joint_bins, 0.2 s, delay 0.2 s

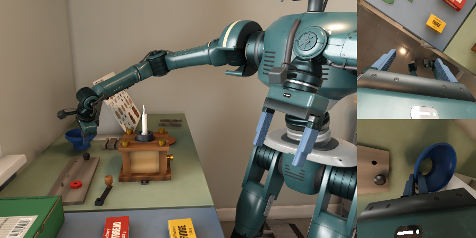R joints 59 71 -79 64 -119 72 11, 416 -667 61, -7 -45 -89, -15 -88 45, 9. L joints 89 40 -84 136 -105 90 75, 351 92 232, 30 -11 -95, -34 -94 0, 102. Torso joints 436. Base. Camera 845 333 444, -66 -70 -28, -73 68 0

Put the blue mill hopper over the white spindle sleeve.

138 139 135 168 129 162 151 1 128 128 128 128 128 128 128 236 128 128 128 128
